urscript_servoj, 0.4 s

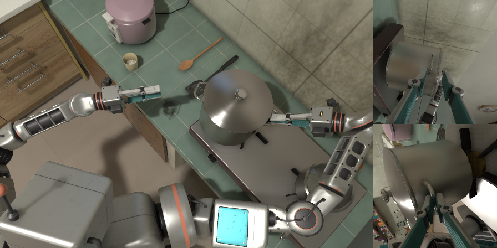R joints 74 118 -49 65 -70 138 -45, 349 -686 298, 45 72 -53, -32 -42 -85, 7. L joints 112 5 -82 87 -39 17 31, 553 -298 303, -6 -100 0, 0 0 100, 32. Torso joints 138. Camera 111 -254 1195, 31 -12 -94, -26 -96 4
servoj([1.2913, 2.0530, -0.8521, 1.1313, -1.2136, 2.4066, -0.7923]) # right
rq_move(242) # right
servoj([1.9595, 0.0826, -1.4268, 1.5111, -0.6820, 0.2910, 0.5483]) # left
rq_move(198) # left
set_torso([0.138])

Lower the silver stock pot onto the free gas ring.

servoj([1.2853, 2.0586, -0.8823, 0.9939, -1.2401, 2.4308, -0.8938]) # right
rq_move(255) # right
servoj([1.9590, 0.0944, -1.4241, 1.5233, -0.6818, 0.2971, 0.5460]) # left
